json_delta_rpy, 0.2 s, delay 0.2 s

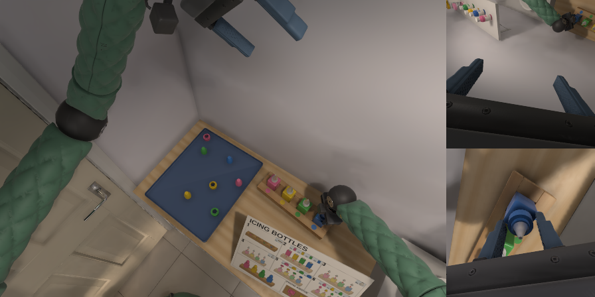R 687 -569 110, 0 0 -100, -96 -26 0, 46. L 659 -282 913, 0 -75 -67, 42 61 -68, 110. Base. Camera 335 -315 1169, 46 17 -87, 25 -97 -6

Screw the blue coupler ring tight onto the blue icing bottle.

{"right": {"position": {"x": 0.0, "y": -0.4, "z": -0.1}, "rotation": {"roll": 0.3, "pitch": 0.2, "yaw": 23.6}}}
